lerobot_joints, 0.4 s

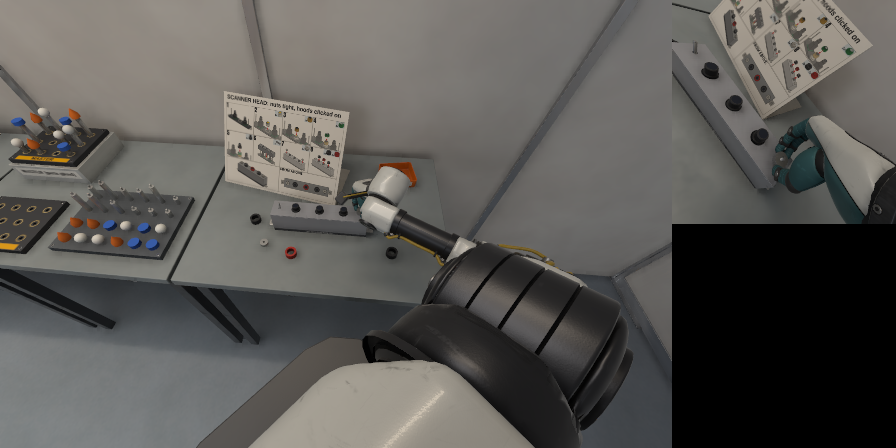R joints -15 46 111 18 -62 47, 392 -453 914, 0 0 -100, 90 -43 0, 17, tips 15 30 124, 23 62 125, 6 62 125, -10 43 56, -22 42 51. Torso joints 444. Base. Head -41 53. Camera 46 -56 1539, 45 -40 -80, -66 -75 0
{"j1.pos": -15.2, "j2.pos": 46.3, "j3.pos": 110.7, "j4.pos": 18.0, "j5.pos": -62.2, "j6.pos": 47.0, "grip.pos": 17, "thumb_x.pos": 14.8, "thumb_y.pos": 30.2, "thumb_z.pos": 123.9, "index_x.pos": 23.5, "index_y.pos": 62.2, "index_z.pos": 125.3, "middle_x.pos": 5.6, "middle_y.pos": 61.8, "middle_z.pos": 125.3, "ring_x.pos": -10.4, "ring_y.pos": 43.3, "ring_z.pos": 55.5, "little_x.pos": -21.9, "little_y.pos": 41.6, "little_z.pos": 50.9, "t1.pos": 444.3, "forward.pos": 0.0, "left.pos": 0.0, "turn_left.pos": 0.0, "pan.pos": -41.2, "tilt.pos": 52.8}

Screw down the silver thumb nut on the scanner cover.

{"j1.pos": 3.3, "j2.pos": 22.9, "j3.pos": 100.3, "j4.pos": -13.7, "j5.pos": -95.2, "j6.pos": 75.9, "grip.pos": 2, "thumb_x.pos": 16.8, "thumb_y.pos": 46.6, "thumb_z.pos": 118.8, "index_x.pos": 22.0, "index_y.pos": 53.2, "index_z.pos": 122.4, "middle_x.pos": 5.4, "middle_y.pos": 53.1, "middle_z.pos": 121.4, "ring_x.pos": -10.6, "ring_y.pos": 43.7, "ring_z.pos": 55.3, "little_x.pos": -21.5, "little_y.pos": 41.6, "little_z.pos": 50.8, "t1.pos": 444.4, "forward.pos": -0.1, "left.pos": 0.0, "turn_left.pos": 0.0, "pan.pos": -41.2, "tilt.pos": 52.7}
